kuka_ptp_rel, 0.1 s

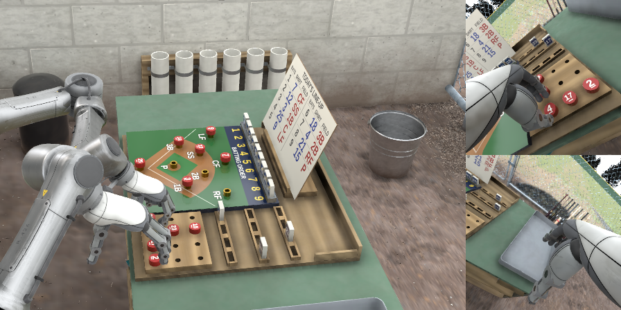R joints 82 88 -35 111 -88 97 -135, 494 -302 1190, 0 0 -100, 100 0 0, 104, tips 9 -10 133, 25 112 135, 7 113 135, -11 113 131. L joints 71 51 -70 135 46 -95 95, 564 90 917, 0 0 -100, -100 0 0, 35, tips 14 -25 134, 25 -76 136, 7 -76 135, -11 -44 71. Torso joints 620. Base. Camera 474 -1216 2039, 18 80 -57, 98 -18 5

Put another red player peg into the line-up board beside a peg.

L: PTP_REL {A1 0.00, A2 0.06, A3 0.03, A4 -0.05, A5 0.03, A6 0.07, A7 -0.09}
L: GRIP(35.2)
